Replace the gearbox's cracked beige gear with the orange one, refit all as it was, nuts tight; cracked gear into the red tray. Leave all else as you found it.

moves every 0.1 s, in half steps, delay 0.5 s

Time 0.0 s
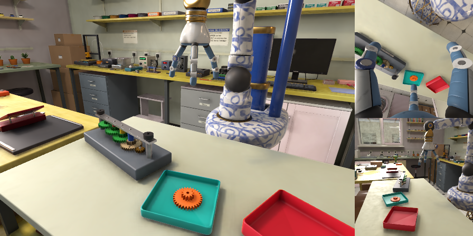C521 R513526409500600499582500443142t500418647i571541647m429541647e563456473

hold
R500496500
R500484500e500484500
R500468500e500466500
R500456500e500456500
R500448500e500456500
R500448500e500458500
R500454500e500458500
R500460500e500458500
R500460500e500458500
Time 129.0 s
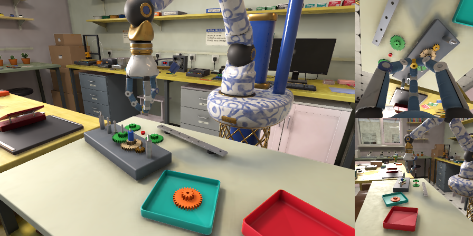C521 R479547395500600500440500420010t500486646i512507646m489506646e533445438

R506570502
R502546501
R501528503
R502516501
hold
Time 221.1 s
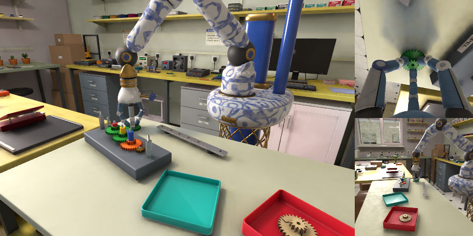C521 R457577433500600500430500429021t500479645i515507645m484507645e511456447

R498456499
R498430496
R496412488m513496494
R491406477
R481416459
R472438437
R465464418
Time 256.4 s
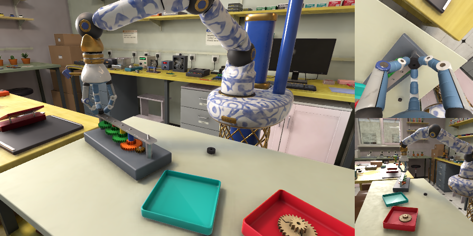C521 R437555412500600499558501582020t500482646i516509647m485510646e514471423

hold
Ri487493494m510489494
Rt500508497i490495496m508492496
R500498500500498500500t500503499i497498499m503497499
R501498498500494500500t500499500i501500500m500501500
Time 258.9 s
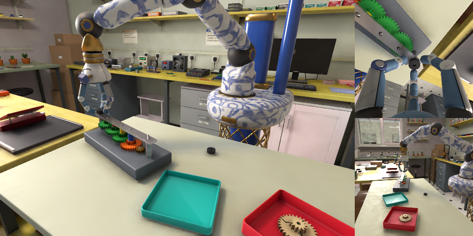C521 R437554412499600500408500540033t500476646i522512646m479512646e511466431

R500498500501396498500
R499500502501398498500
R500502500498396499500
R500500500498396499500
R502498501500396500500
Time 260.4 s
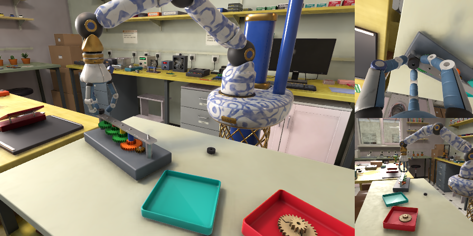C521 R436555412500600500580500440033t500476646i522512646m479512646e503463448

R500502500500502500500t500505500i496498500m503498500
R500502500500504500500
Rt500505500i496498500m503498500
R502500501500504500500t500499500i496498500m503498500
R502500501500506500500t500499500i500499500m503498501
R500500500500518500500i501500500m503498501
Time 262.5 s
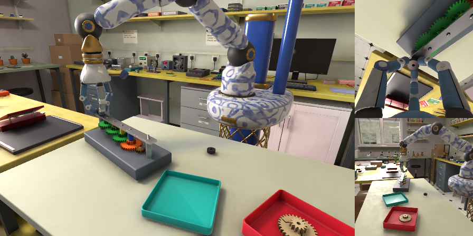C521 R436555412500600499448499415020t500481646i515509646m485510646e507464440

R503498499500604500500
R503498499500604500500
R503498499500604500500
R503498499500604500500
R504498498500604500500i489493494m509490494
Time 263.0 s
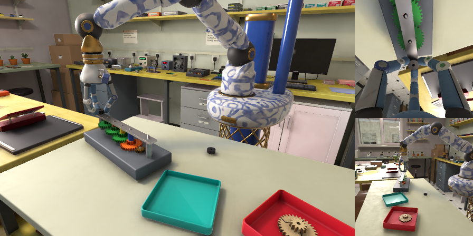C521 R436555412499600500400499495020t500481646i515509646m485510646e510465434

R502498497500604500500
R502498497500604500500
R502498497500604500500
R502498497500602500500
R502498497500604500500e508518477
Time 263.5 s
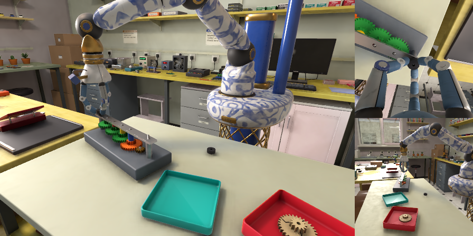C521 R436555412499600500440500580020t500481646i515509646m485510646e512467429

R501498498500604500500
R501498496500604500500
R499498497500604500500
R499498497500596500500
R499498497500560500500
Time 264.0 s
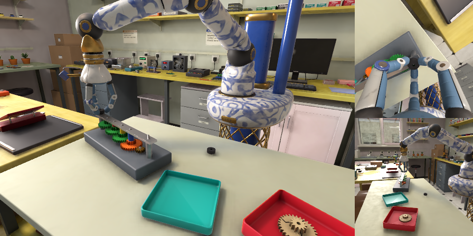C521 R436555412500600500532500595020t500481646i515509646m485510646e514470424

R499498497500522500500
hold
hold
R499498497500496500500t500507497i492494496m507493496
R499496497500492500500t500502499i497498499m502498499
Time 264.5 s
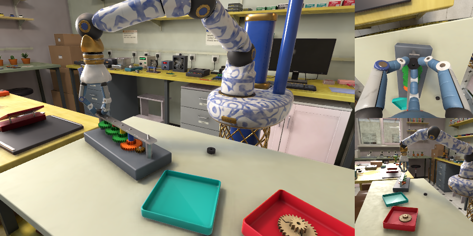C521 R437555412500600500596500528020t500481646i515509646m485510646e516475419

R499496497500478500500t500499500i501500500m499500500
R500496500500460500500t500499500i501500500m499501500
R500498500500432500500t500498500i501500499m498501500
R500500500500408500500t500497500i501500499m498501500
R500500500498396499500t500497500i502500499m497502500e496488514
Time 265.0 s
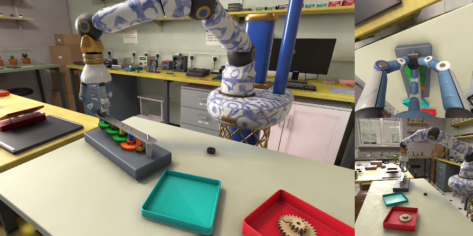C521 R437555412500600500598500519020t500481646i515509646m485510646e516475418

R500500500498396499500t500498500m498501500
R500500500500396500500
R500500500500396500500
R500500500500394500500t500501500
R499498502498396499500i501500500m499501500
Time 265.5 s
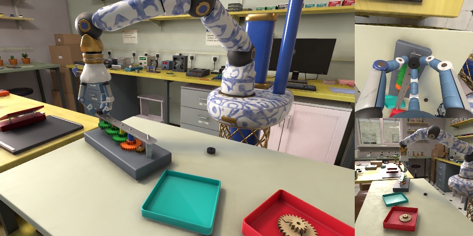C521 R437555412500600500578500563026t500478646i517512646m483511646e515473421

R500498500498396499500t500499500i502500500m498500500
R500500500500396500500t500499500
R500500500500396500500
R502500501498396499500i501501501
R501500503498396499500
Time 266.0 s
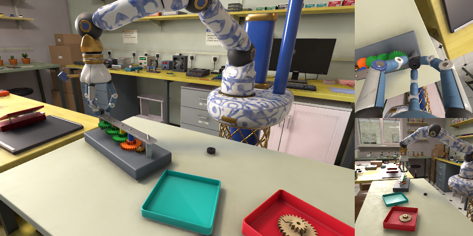C521 R437555412500600500491500600029t500476646i519512646m481512646e513469425

R500498500500394500500
R500498500500394500500e493494515
R500500500500396500500
R500500500498396499500
R500500500498394499500
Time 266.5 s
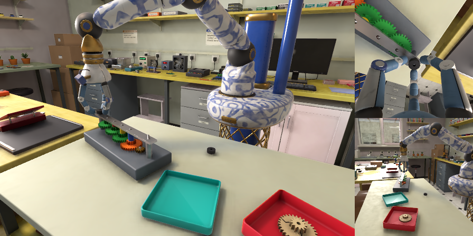C521 R437555412500600500413500549032t500476646i521512646m479512647e511466431

R500500500500396500500
R500500500500396500500
R500498500500396500500
R500498500500396500500
R500500500498396499500
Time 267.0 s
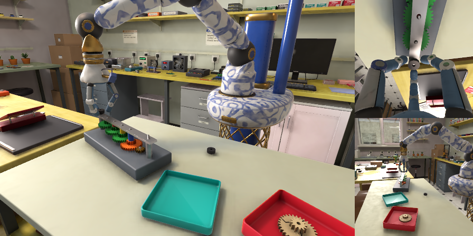C521 R437555412500600500411500454033t500476646i521513647m479512647e509464436

R500500500498396499500
R500500500500394500500
R500500500500396500500
R500500500500396500500
R500500500497402501500
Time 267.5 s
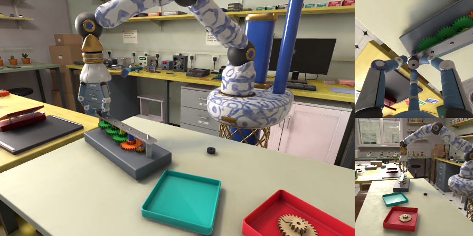C521 R436555412500600500489500401033t500476646i521513647m479512647e506463442

R502500501497440501500
R502500501500480500500
hold
R500500500500500500500
R500498500
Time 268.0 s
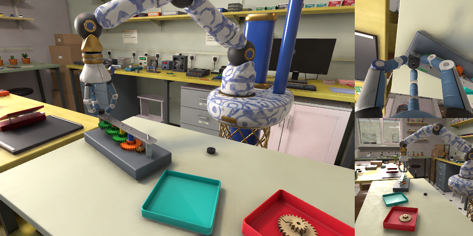C521 R436555412500600500576500435033t500476646i521513647m479512647e503464448

Rt500502500i497498500m502499500
Rt500504500i495497500m504498500
R500500500500502500500t500504500
Rt500504500i495497500m504498500
R500500500500504500500t500505500i497498499m504498500
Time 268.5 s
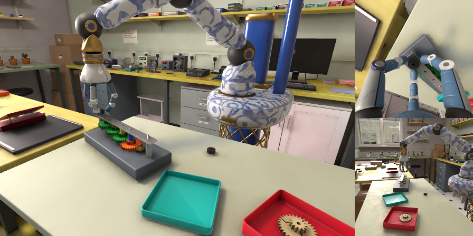C521 R436555412500600499591500458033t500476646i521513647m479512647e502464450

Rt500499500i499499499m504497500
R500500500500506500500t500501500i497498499m501499500
R500500500502518501500t500505498i492495497m505497497
R500500500502536501500t500509496i489493495m508495495
R500500500500564500500i489494495
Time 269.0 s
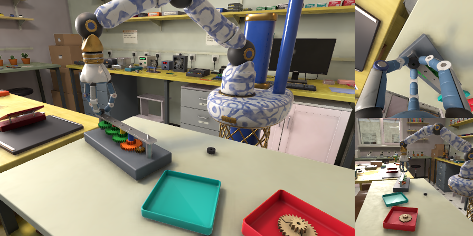C521 R436555412500600499591500458024t500479647i517510647m483510647e502464450

R500500500500590500500
R500500500501602498500m508494496
R500500500500606500500t500509496i488494494m509493495
R502500501500604500500t500510496i487493493m510492494e513500473
R502500501500604500500m511492494
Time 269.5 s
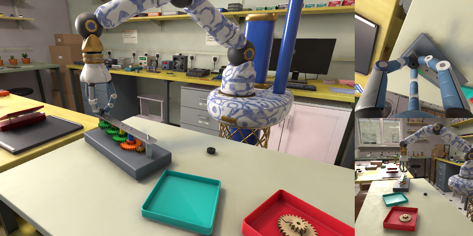C521 R436555412499600500583501444021t500481647i516509647m485509646e503463449

R500500500502604501500
R502500501502604501500
R502500501500604500500i488492494
R502500501500606500500
R502500501500606500500
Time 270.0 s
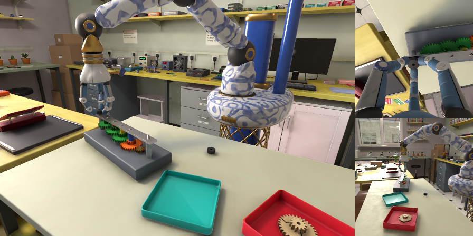C521 R436555412500600499506499400020t500481646i515509647m485509646e506463443

R503500499500604500500
R503500499500604500500
R503500499500604500500
R503500499500606500500
R501500498500604500500
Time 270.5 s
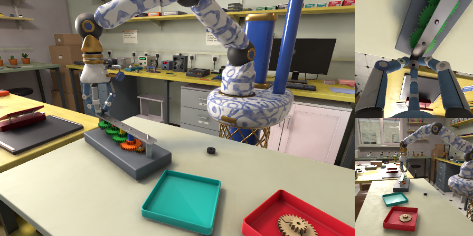C521 R436555412499600500420499440020t500481646i515510647m485509646e508464437

R501500498500604500500
R501500498500606500500
R501500498500606500500
R501500498500604500500m511490494
R501500498500604500500
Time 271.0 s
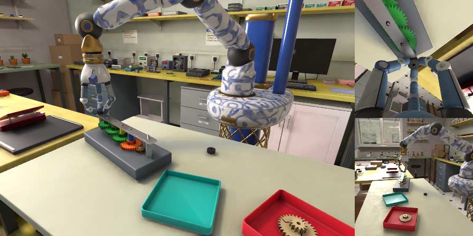C521 R436555412500600500405500533020t500482646i515510647m485510646e511466432

R501500498502604501500
R501500498502606501500e509518475
R501500498500606500500
R499500497500604500500
R499500497500604500500
